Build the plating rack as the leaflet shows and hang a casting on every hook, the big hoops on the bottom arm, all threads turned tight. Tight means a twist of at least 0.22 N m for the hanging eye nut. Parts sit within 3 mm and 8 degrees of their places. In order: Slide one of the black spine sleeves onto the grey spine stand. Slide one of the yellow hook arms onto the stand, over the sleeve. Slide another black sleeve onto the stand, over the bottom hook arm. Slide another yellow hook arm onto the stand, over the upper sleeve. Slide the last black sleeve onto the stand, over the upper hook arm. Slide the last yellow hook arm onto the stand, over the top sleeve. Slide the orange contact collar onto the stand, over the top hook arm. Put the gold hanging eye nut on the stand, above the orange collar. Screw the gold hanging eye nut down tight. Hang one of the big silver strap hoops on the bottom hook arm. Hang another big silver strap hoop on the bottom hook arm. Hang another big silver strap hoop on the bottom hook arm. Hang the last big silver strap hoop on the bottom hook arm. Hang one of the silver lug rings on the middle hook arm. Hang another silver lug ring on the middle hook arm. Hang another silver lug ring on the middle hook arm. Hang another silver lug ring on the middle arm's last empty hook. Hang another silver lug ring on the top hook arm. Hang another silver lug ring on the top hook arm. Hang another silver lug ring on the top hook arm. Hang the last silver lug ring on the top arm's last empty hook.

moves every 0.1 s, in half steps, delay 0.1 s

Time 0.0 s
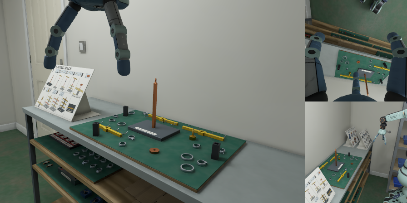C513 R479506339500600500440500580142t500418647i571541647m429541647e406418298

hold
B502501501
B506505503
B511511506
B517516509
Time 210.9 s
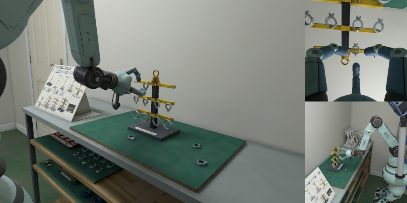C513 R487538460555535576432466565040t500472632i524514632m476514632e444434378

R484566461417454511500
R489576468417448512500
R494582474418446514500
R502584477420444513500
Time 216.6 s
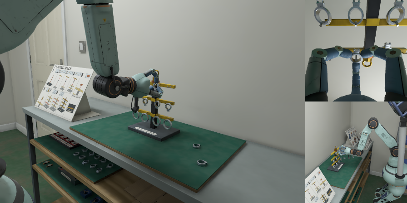C513 R508534460565510575438450561023t500481631i517510631m483510631e455445387

R505510506
R503508501
hold
hold
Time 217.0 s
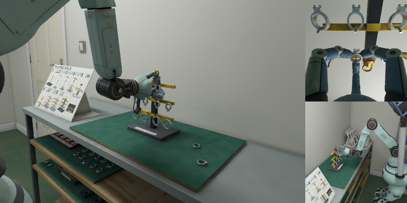C513 R509535461565510575438450561023t500481631i517510631m483510631e456447388

R499502498499502498500
R501502497498502496500i483488487m518491487
hold
hold
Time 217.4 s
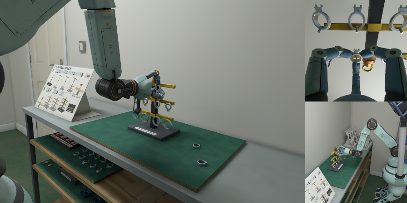C513 R509535461566509574438452562023t500481631i517510631m483510631e456447388

hold
Rt500506496i490494494m509495494
Rt500500499i499500500m501500500
Rt500498500i502501500m498501500
Rt500496500i504502500m497502500
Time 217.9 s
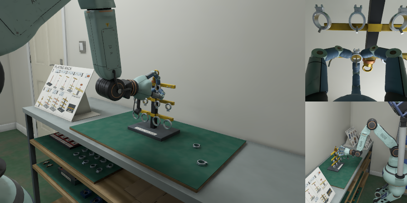C513 R509536461566509574438452562025t500481631i518511632m482510631e456447388

Rt500492501i506503500m494503500
Rm494503501
Ri503502501m496502501
hold
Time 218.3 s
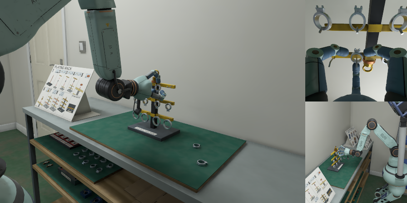C513 R509536461566510574438452562039t500473632i524514632m476514632e456448389

R495498494t500499501
R486496484
R477494471500500504500
R472492454501502513500
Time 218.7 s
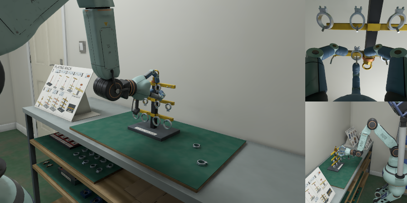C513 R507535457566511574438451562040t500472633i524514632m476514632e455445387

R479496446506506532500
R494504445512510554500
R507510448520516570500
R515514451524524579500
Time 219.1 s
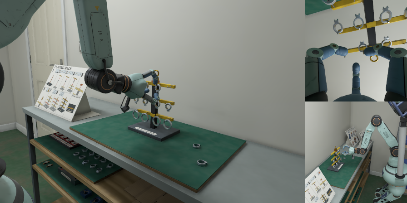C513 R504536447565525572459431560040t500472633i524514632m476514632e452438380

R521516455527530585500
R524518458526534583500
R528520460524540579500
R531524463521548578500
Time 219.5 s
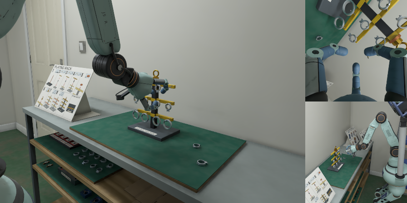C513 R508540437558549565522414545040t500472633i524514632m476514632e451431368

R537526467520554575500
R541528470515560570500
R544532475511564566500
R544534481507568561500
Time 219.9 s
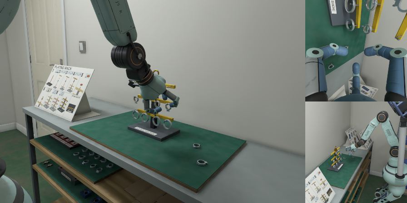C513 R517547429549571551578438511040t500472633i524514632m476514632e452430363

R548534484506570559500
R548534489509572557500
R549536492509574557500
R549538497507572557500
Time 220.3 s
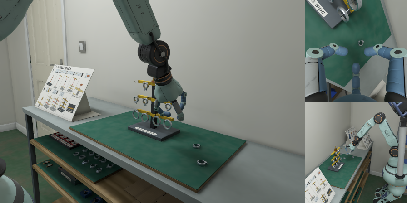C513 R526555426535587533590479461040t500472633i524514632m476514632e459434367

R550540503504574556500
R549540510500576551500
R546540514491578542500
R545544516480580534500
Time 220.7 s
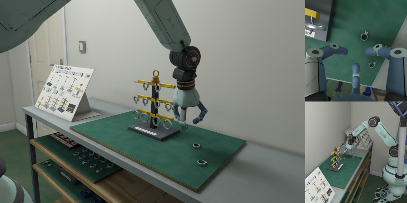C513 R538565427510598518548511413040t500472633i524514632m476514632e476451375

R541544521478572524500
R537546522481560516500
R529542519486542509500
R518534514493524503500
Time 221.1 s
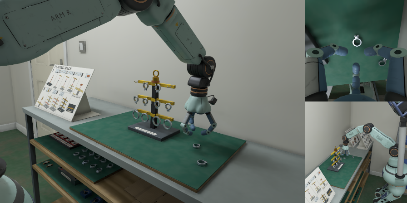C513 R545574430501600502507502400040t500472633i524514632m476514632e484466382

R508520507498508501500
hold
hold
hold
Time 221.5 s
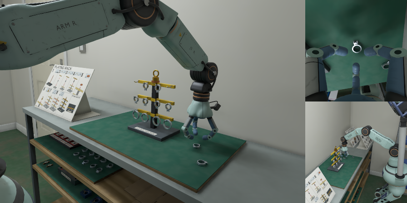C513 R547578432500600500500500400040t500472633i524514632m476514632e487474384

hold
R500516500501502497500
R501532497
R501538497
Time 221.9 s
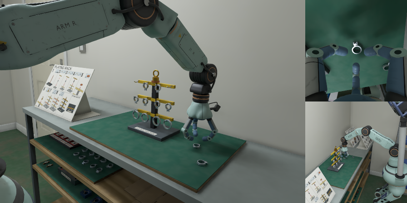C513 R547581432501600500499500400040t500472633i524514632m476514632e487475385

R501538497502502499500
R500526500
R497516499500500500500
R500508500
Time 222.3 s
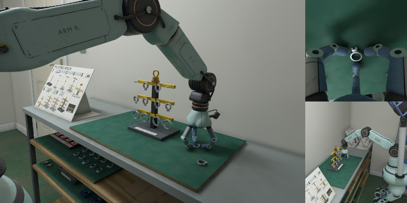C513 R547587431501600501498501400040t500472633i524514632m476514632e488477385

R500504500
hold
hold
Rt500512500i490494501m510494501
hold
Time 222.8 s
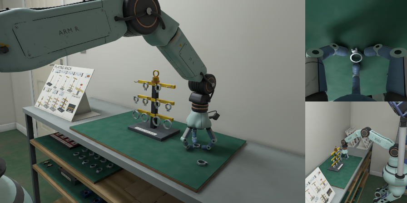C513 R547588431501600501498501400040t500472633i524514632m476514632e489478386

Rt500502500i498499500m502499500
Rt500504496i492496494m507496494
Rt500511491i485491487m515491487
Rt500513492i483490487m517490487
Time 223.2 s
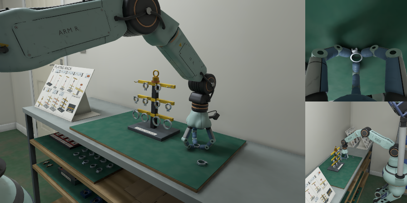C513 R547588431501600501498501400026t500479632i518510632m482510632e488478386

R500492500t500509495i488493492m513493492
R500480500
R499460498502496499500
R493440494504492498500
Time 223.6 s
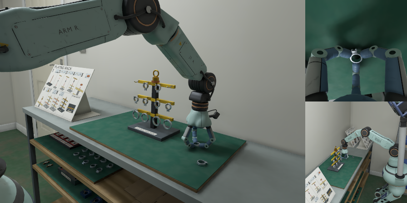C513 R547585431501600501499501400023t500481631i517510631m483510631e488475385

R482428486510476493500
R468428480520452486500
R458430480525436477500t500510494i485492490m515491490
R450434484527428468500t500512493i484491488m517490488
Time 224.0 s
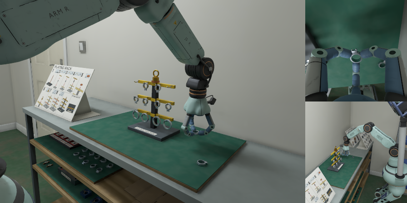C513 R543572429506599510519509402023t500481631i517510631m483510631e482460379

R447438490518426458500t500513491i482490486m519489486
R444440493507428448500
R439444502498430444500
R435448508491432443500t500513492
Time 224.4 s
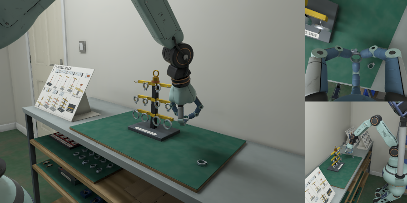C513 R532557427525592531570505429023t500481631i517510631m483510631e467439369

R434452515488434442500
R433456523491434443500
R430458531492434442500
R428460536494436441500
